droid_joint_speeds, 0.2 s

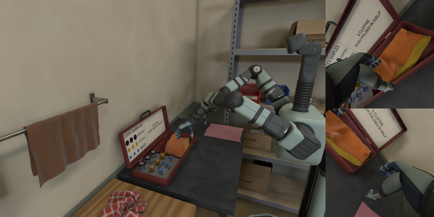R joints 143 19 27 106 28 0 -15, 571 -168 113, 4 1 -100, 100 7 4, 65, tips 12 1 105, 17 78 106, 3 78 105, -11 79 102. L joints 122 6 58 78 62 -5 -11, 598 55 103, -8 0 -100, -99 -11 8, 67, tips 12 0 105, 18 -79 106, 3 -79 105, -11 -80 102. Torso joints 597. Base. Camera 268 1049 616, 41 -86 -30, -90 -43 -2

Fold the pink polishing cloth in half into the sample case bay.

[0.18, 0.40, -0.13, 0.38, 0.03, 0.17, -0.25, 0.14, 0.000, 0.000, 0.000, 0.000, 0.000, 0.000, 0.000, 0.000, 0.000, 0.000, 0.000, 0.000, 0.14, -0.15, 0.20, 0.49, 0.18, 0.23, 0.53, 0.14, 0.000, 0.000, 0.000, 0.000, 0.000, 0.000, 0.000, 0.000, 0.000, 0.000, 0.000, 0.000, 0.003, 0.000, 0.000, 0.00]
